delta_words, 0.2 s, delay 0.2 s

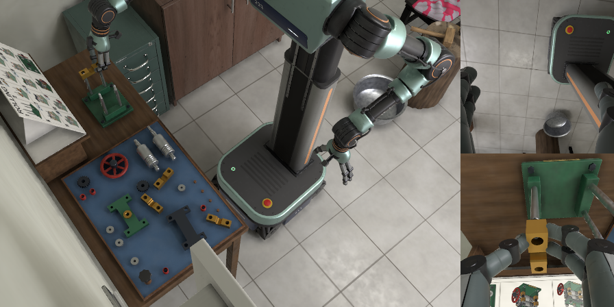R -445 1467 1113, -25 95 -21, 62 -1 -78, 15, tips 0 -16 145, 12 15 146, -12 16 147. L 388 1572 773, 0 100 0, -67 0 74, 126, tips 0 75 145, 12 -74 147, -12 -74 147. Base. Camera 2446, 2 89 46, 100 -2 0

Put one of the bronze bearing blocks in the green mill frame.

R down 53 tipaway 0 close 14t500519491i500485494m500482492 L right 0 B500500500
